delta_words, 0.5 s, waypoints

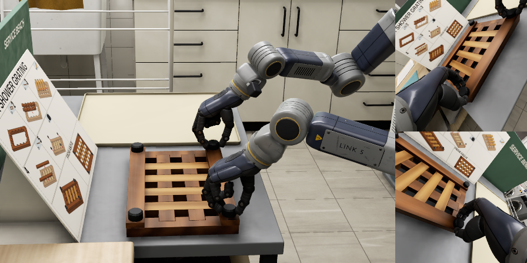R 50 613 1318, 0 100 0, -100 0 6, 23, tips 14 28 124, 24 66 125, 7 67 125, -10 41 58, -22 41 52. L 75 611 1015, 1 100 0, 92 -1 -40, 23, tips 15 -28 124, 24 -67 125, 6 -66 125, -10 -41 57, -21 -41 52. Base. Camera 1545, 1 41 91, 100 -2 0

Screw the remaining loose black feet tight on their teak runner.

R right 0 cw 52 close 15t501504499i500498500m500498499r500502498l500502498 L right 0 tipaway 1 cw 53 close 15t500496499i500502500m500503499r499499499l500499499 B500500500
